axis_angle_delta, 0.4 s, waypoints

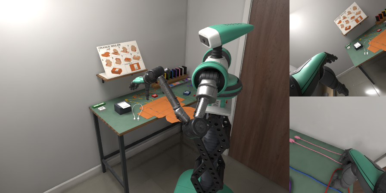R 66 -892 867, 35 -19 -91, -49 -87 0, 24, tips 16 19 107, 16 74 108, 6 43 74, -10 41 63, -22 40 57. L 370 342 1287, 24 -13 -96, -84 46 -27, 96, tips 15 12 123, 21 -106 124, 4 -106 125, -13 -107 122, -28 -104 102. Base. Camera -86 1332 1763, 37 -83 -42, -92 -38 -4

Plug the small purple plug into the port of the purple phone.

right position: -0.1 -0.1 0.7; rotation: -0.07 -0.90 0.43 0.5; gripper: 2.5; thumb: 0.0 -0.1 0.0; index: 0.0 -0.1 0.0; middle: 0.1 0.0 0.0; ring: 0.0 -0.1 0.2; little: 0.1 -0.1 0.2
left position: 0.0 0.0 0.0; rotation: -0.78 0.62 -0.05 0.7
base: 0.0 0.1 0.1
